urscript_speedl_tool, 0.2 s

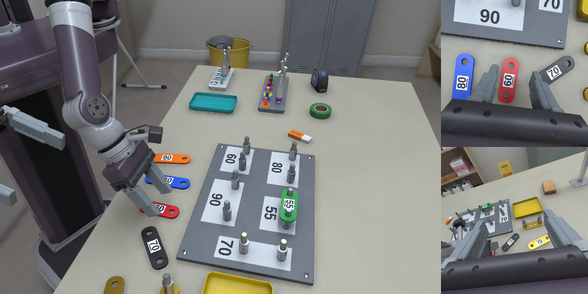R -259 297 337, 90 38 -22, -27 9 -96, 94. L -137 512 468, 46 88 -14, -28 0 -96, 53. Camera 557, -1 63 78, 100 2 0

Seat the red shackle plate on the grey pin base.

speedl(in_tool([0.000, 0.000, 0.000, 0.00, 0.00, 0.00]), a=5) # right
rq_move(0) # right
speedl(in_tool([0.000, 0.000, 0.000, 0.00, 0.00, 0.00]), a=5) # left
rq_move(129) # left
